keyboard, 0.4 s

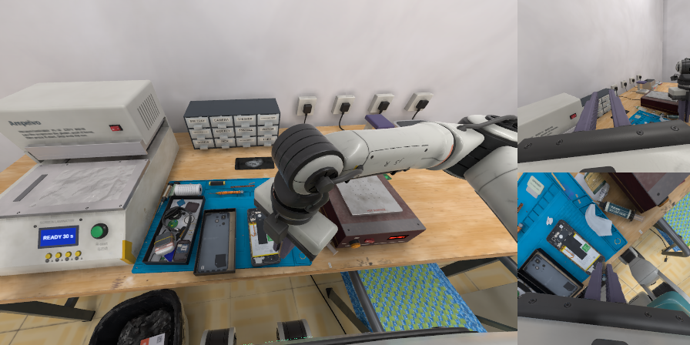R 50 385 144, 0 100 0, 66 1 -75, 9. L -370 122 195, 62 -1 79, 79 0 -62, 24. Base. Head -5 46. Camera 477, 0 72 70, 100 0 0

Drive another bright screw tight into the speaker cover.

R> r3 q4 x9
